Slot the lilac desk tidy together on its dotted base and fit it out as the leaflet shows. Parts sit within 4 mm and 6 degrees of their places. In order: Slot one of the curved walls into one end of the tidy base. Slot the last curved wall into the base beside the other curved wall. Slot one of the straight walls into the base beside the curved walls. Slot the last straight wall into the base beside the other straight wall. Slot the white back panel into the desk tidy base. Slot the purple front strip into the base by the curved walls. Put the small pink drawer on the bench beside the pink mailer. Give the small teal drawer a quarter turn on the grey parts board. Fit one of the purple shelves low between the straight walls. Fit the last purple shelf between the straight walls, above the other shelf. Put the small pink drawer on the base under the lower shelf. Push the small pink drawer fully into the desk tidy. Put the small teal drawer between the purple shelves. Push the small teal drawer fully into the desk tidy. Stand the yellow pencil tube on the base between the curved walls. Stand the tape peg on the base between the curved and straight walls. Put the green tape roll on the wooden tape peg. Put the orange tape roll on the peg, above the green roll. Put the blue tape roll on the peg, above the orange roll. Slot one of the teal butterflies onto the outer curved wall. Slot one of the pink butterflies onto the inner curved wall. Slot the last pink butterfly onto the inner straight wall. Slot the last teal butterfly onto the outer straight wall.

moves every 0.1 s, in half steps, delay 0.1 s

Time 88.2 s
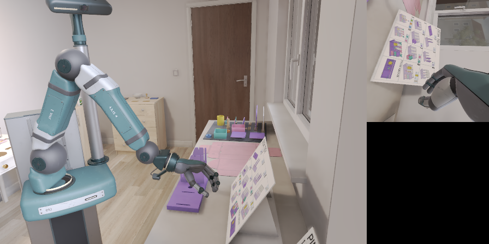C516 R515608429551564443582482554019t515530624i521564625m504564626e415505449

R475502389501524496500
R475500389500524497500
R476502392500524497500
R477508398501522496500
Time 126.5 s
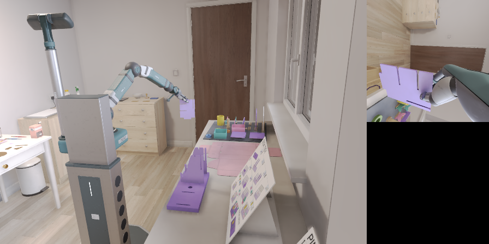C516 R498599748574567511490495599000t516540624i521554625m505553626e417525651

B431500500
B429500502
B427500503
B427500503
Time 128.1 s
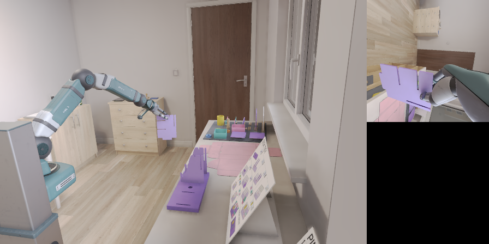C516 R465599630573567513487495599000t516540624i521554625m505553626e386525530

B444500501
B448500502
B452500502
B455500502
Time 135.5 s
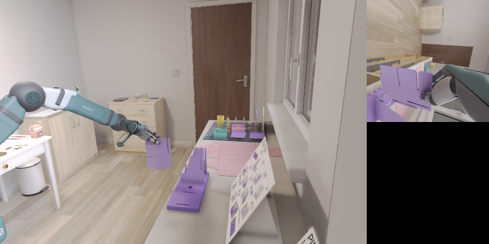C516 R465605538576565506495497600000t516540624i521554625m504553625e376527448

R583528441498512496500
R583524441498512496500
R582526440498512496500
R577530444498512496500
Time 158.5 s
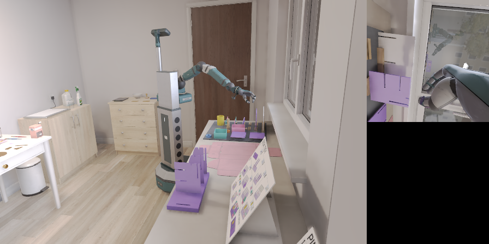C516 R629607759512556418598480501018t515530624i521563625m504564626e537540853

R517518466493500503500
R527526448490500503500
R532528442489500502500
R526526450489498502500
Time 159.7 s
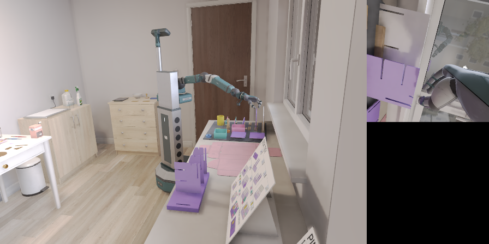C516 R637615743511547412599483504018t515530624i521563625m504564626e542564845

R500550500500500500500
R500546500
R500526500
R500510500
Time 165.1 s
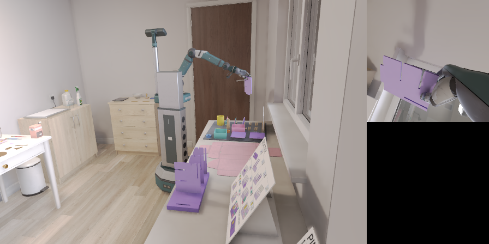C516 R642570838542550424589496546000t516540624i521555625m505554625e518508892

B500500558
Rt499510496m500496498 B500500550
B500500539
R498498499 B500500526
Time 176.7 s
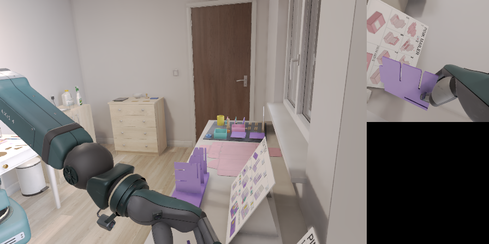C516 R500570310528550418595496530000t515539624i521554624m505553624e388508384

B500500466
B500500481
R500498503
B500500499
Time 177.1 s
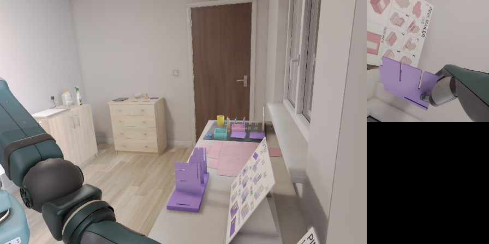C516 R490570293519550416598496520000t515539624i521554624m505553624e387508379

R502500501 B500500498
R500500500 B500500496
B500500494
B500500492
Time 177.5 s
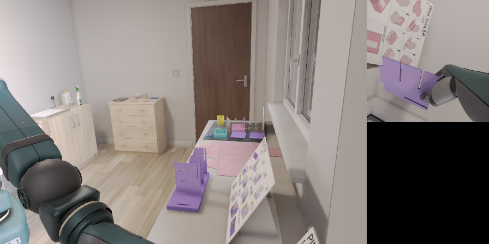C516 R490569293518550415598496519000t515539624i521554624m505553624e387508379

R500500500 B500500490
B500500489
B500500488
B500500487
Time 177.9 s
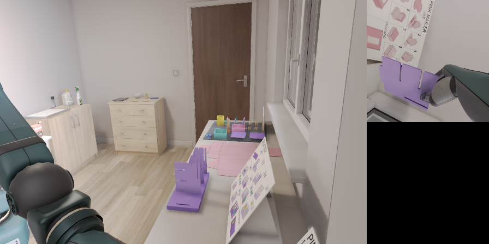C516 R487569289516550415599496516000t515539624i521554624m505553624e386508378

B500500486
B500500485
B500500484
B500500483
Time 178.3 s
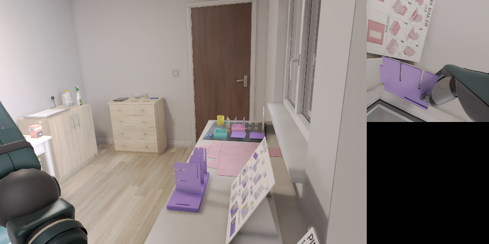C516 R482569283512550414599496512000t515539624i521554624m505553624e386508376

B500500483
B500500483
B500500482
B500500482
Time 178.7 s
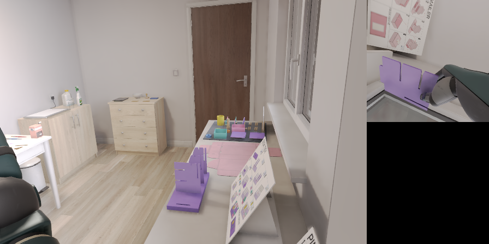C516 R476569275508550414600496507000t515539624i521554624m505553624e385508374

B500500483
B500500484
B500500484
B500500484
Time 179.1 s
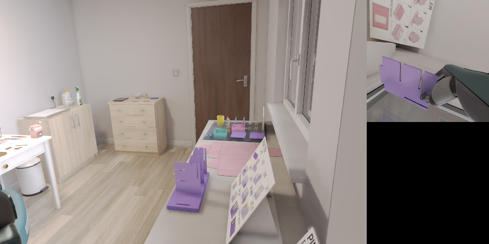C516 R470569269503550413600496502000t515539624i521554624m505553624e383508372

B500500485
B500500487
B500500488
B500500489
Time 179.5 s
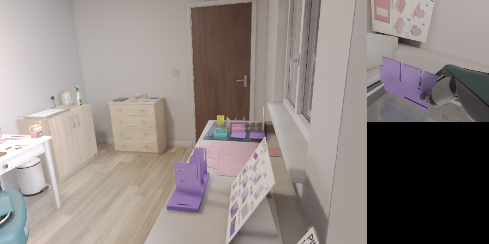C516 R465569263500550413600496498000t515539624i521554624m505553624e382508370

B500500490
B500500491
Rt500511496i500494498m500495498 B500500493
Rt500513495 B500500494
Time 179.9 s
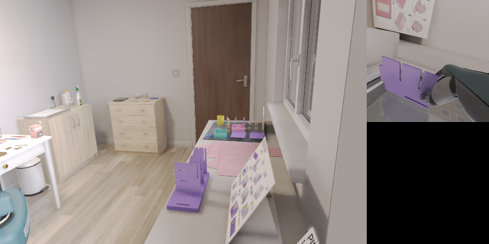C516 R460569260497550414600496494000t516540624i521554624m505554625e382508369

Rt500514495i499492497m500493497 B500500496
Rt499515495
B500500499
Ri499492497 B500500498
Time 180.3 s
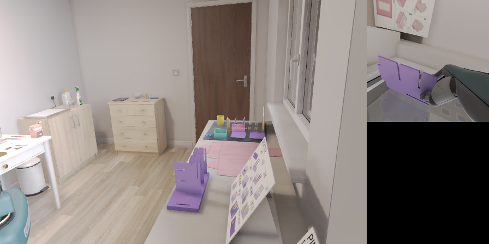C516 R459569259496550414600496493000t516540624i521554624m504554625e381508369

B500500496
B500500495
B500500494
B500500493
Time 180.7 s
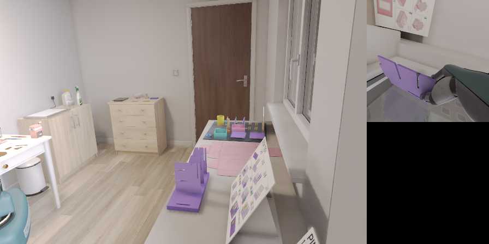C516 R457569258495550414600496492000t516539624i521553624m504554625e381508368

B500500492
B500500492
B500500492
B500500493
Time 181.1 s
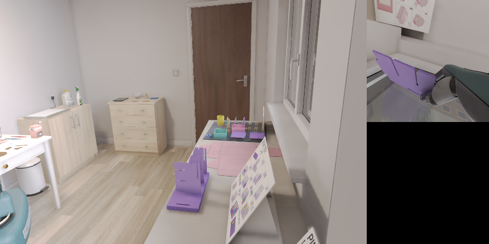C516 R454569255493550414599496490000t514539624i521553624m504554625e381508367

B500500494
B500500495
B500500496
B500500497
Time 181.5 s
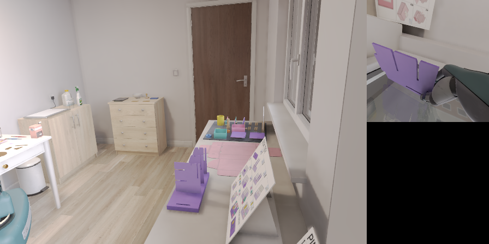C516 R451569253491550414599496488000t515540624i521553624m504553624e380508366

hold
hold
hold
R500500497500500500500
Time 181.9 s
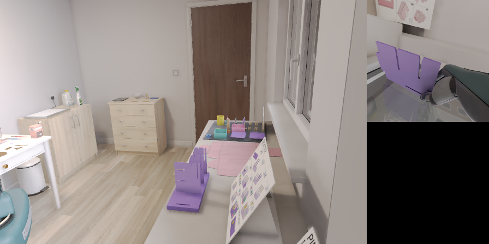C516 R451569253491550414599496488000t515540624i521554624m504553624e380508366

hold
Rt501516494
hold
hold
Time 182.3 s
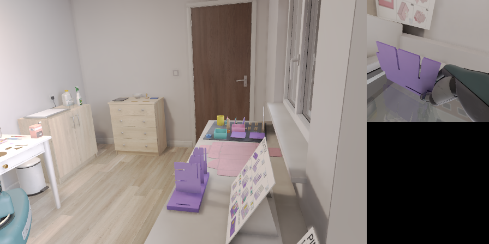C516 R451569253491550414599496488000t515540624i521554624m504553624e380508367

hold
hold
hold
hold
hold
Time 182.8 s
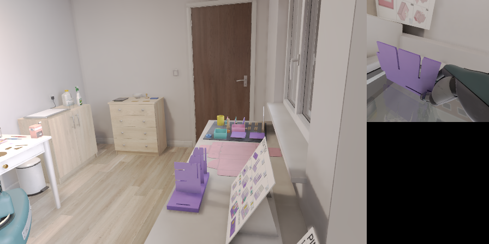C516 R451569253491550414599496488000t515540624i521554624m504553624e380508367

R500500500
hold
hold
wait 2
Rt501511496i500495498m500496498 B500500499
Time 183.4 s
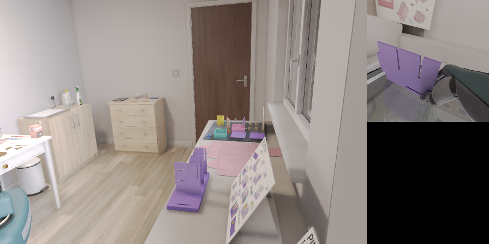C516 R451569253491550414599496488000t515540624i521554624m504553625e380508367

B501500496
B502500494
Rt501514495i499493498m500495498
Rt501515494i499492497m501494497
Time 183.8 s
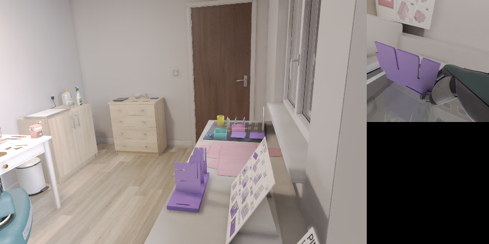C516 R451569253491550414599496487000t515540624i522554625m504554625e380508367

Ri499491496
R496500492t501515494
hold
hold
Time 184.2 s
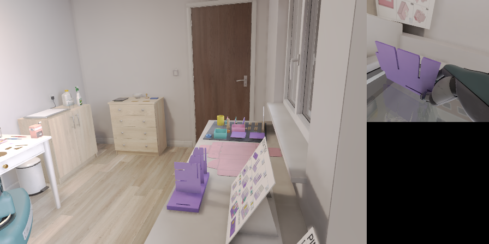C516 R450569253491550414599496487000t515540624i521554624m505554624e380508367

R500500497500500500500
hold
hold
hold
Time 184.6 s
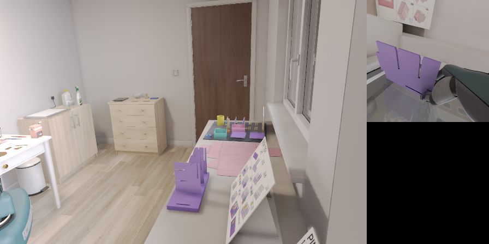C516 R450569253491550414599496487000t515540624i521554624m505554624e380508367

hold
hold
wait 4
R500500500
hold
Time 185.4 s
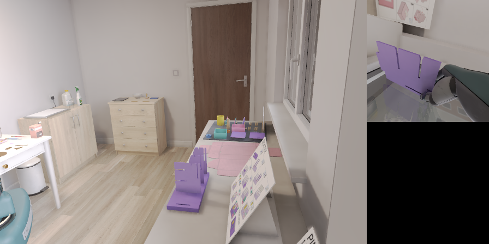C516 R450569253491550414599496487000t515540624i521554624m505554624e380508367

hold
hold
hold
R514502518500496500500t501513495i499493497m500495498
R534504539500492500500t501510496i499495498
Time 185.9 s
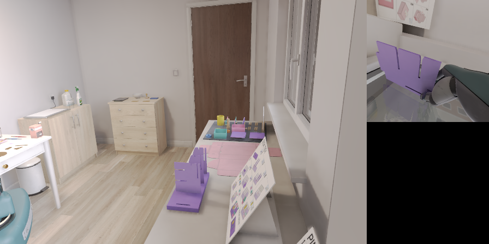C516 R451569253491550414599496487000t515540624i521554624m505554624e380508367

R550506560500488500500
R561506573502484501500
R567508579502484501500m500497499
R570508581501482498500t501512496i500494498
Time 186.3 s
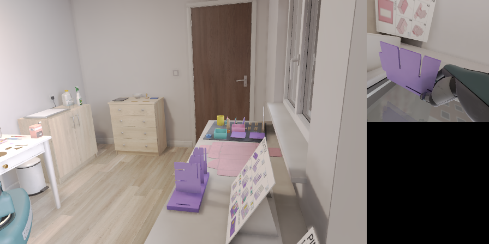C516 R462571266500551414600497498000t515540624i521554624m505553624e381506371

R570508584501482498500m500496499
R569508583502482501500
R568508580502482501500t501513495i500492497m500495498
R570508581501482498500t501511496i500493498m500496498
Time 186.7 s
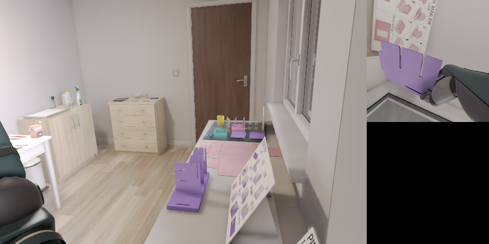C516 R478573284511551415599497511000t515540624i521555625m504553625e383506376

R570508581501482498500t501510496i499494498
R569508583502482501500i499495498
R569508583502482501500
R567508585502482501500
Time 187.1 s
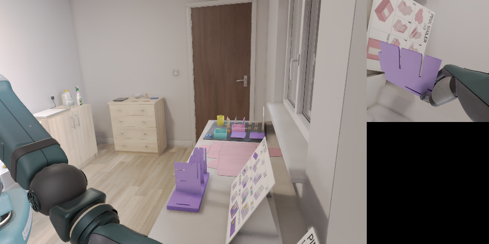C516 R493574301522552417597497524000t515539624i521554625m504553625e387506379

R562508588501482498500t501513496i500493497
R554510593501482498500t501512496
R548510598502482501500t501513495i499493497m500496498
R543508599502482501500t501512496i499495498
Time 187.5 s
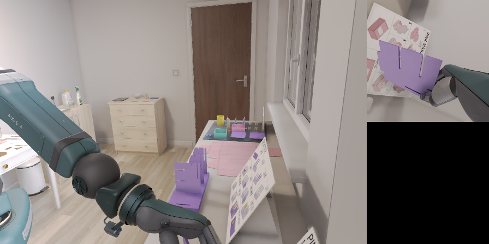C516 R506576320533552421593496537000t515540624i522554624m504553625e391507383

R536508601500482500500
R529506604500482500500t501513495i499493497
R524506605502482501500t500511496i499494498
R521508605503482500500t501513495i499492497
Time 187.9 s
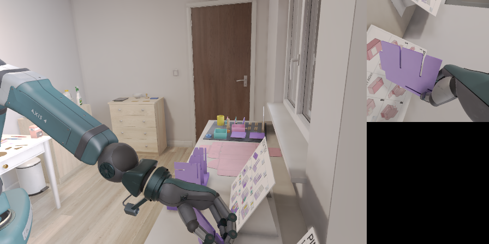C516 R513578342543553427587497549000t515540624i521555624m504553625e393506388

R521510605503482500500t501511496i500493497
R519510604502482501500t500510497i500494498
R519508604500482500500
R521506605500482500500t501512495i500493497
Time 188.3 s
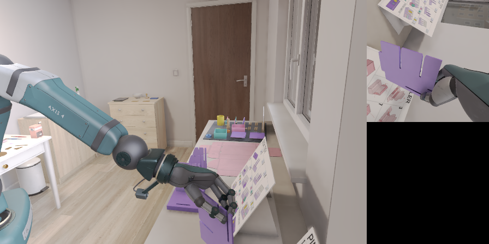C516 R518580364552554434580497560000t515540624i521555625m504553625e393506393

R521508605502482501500t501511496i500494497m500497498
R518508606502482501500t501512495i499493497m500496498
R514508608502482501500t501514495m500495498
R511508609502482501500t501512496m500496498
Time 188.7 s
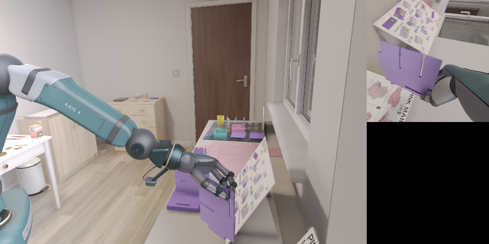C516 R523582387560554442571497570000t515540624i521555624m504553624e395507399

R504508608500482500500t501511497i500493498
R495510607500482500500t501513495i500492497m501496498
R488510607502482501500t501511496i500493498m501497499
R481508607502482501500i499494498
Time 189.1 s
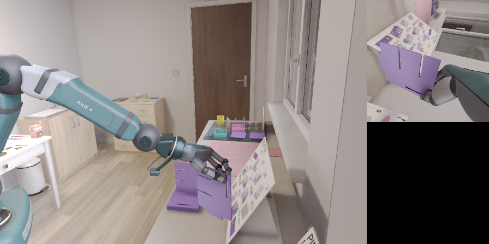C516 R523584410567555450561497579000t515540624i521554625m504553625e397507404

R475508605500482500500t500510497
R469508603500482500500m500496498
R466508603502482501500
R467506602502482501500t501512496i500493497m500495498
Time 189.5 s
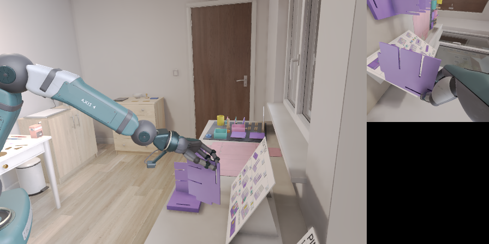C516 R518586432573555460549497587000t515540624i521555625m504554625e395507409

R464508602502482501500t501514494i500491496
R464510602502482501500t501512495i500493497
R464508602500482500500t501511496i499494498
R464508602500480500500t501513495i499493497
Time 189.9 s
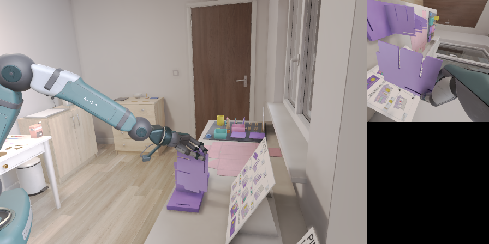C516 R511587454578556471537496593000t515540624i522554624m504553625e393507415

R464508602502482501500t501515494i499492496m501495497
R465508601500482503500t501513496i499493497m501496498
R465512598499482502500t501515495i499492497m500495498
R467518592500484500500t501513496i499493498
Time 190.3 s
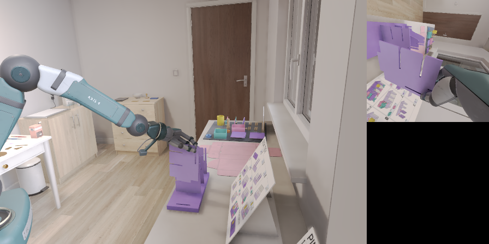C516 R504589476581556482524497597000t515540624i521554624m504553625e393508421

R477530564502488501500t501514494i500491496m500494497
R486540537t501512495i500492496m501495497
R494526515t501511496i500493497m501496498
R497510505t500510496i499495498
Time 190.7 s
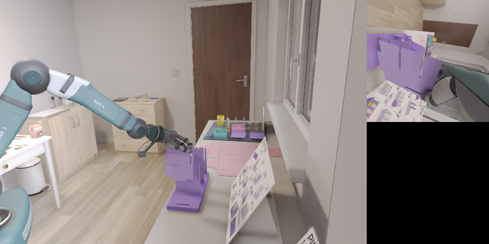C516 R500596488581557488517497598000t515540624i522554624m504553625e395511426

hold
hold
R493518503501498498500
R486538502
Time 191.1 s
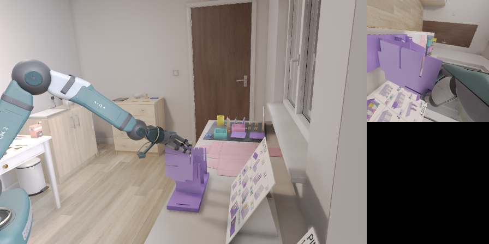C516 R500597488581557488517496598000t515540624i521554624m504553625e396511427

R479558502501498498500
R473568503503498500500
R476572503503498500500
R482570502
